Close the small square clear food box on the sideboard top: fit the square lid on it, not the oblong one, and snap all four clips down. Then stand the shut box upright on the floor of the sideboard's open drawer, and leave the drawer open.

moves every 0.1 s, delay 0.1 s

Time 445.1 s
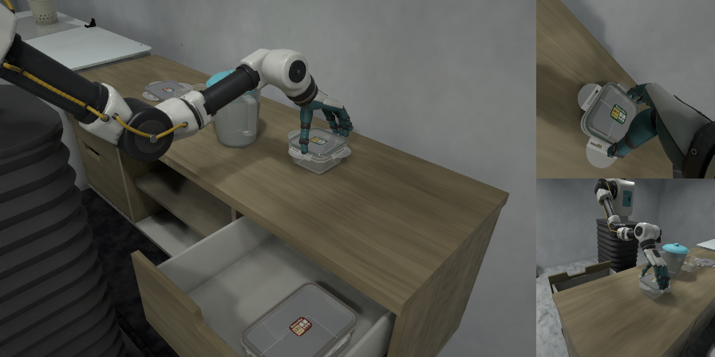C533 R530622475514598489570498571096t515485621i521610622m504610623r488605622l472603603e441586420

R499503500
R499503500
R499502500t501505501i499496501m500498501r500498500l500499500
R499502500
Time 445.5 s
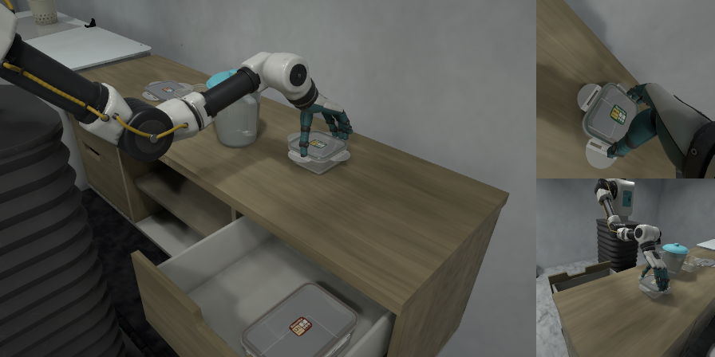C533 R530624475513598489570499571096t515484621i521609622m504609623r488605622l472603603e441586420

R498503500
R499498500i500495502m500496501
hold
R499498500
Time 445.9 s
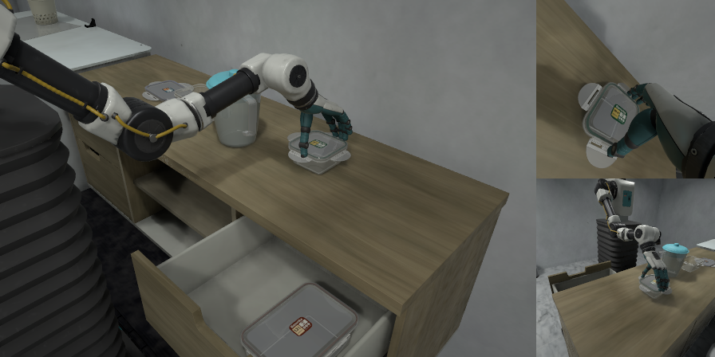C533 R530624475514598489570499571096t515485621i521610622m504610624r488604621l472602603e441586420

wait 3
Rt499503501m500497501
Rt500501500i500498501m500499500
Rt500499500i500501500m500501500r500501500
Rt500498498i500503498m500503498r500503500l500503498
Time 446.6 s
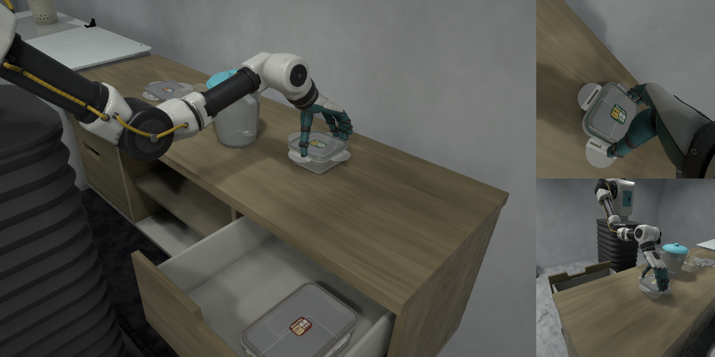C533 R530624475513598489570499571096t515484621i521610622m504610624r488603621l472602603e441586420

Rt500496497i500505496m500505497r500505499l500505497
Rt499494496i500507495m500507495r500513494l500509494
Ri500505497r500513493l500508495
Rt500497499r500508495l500506496
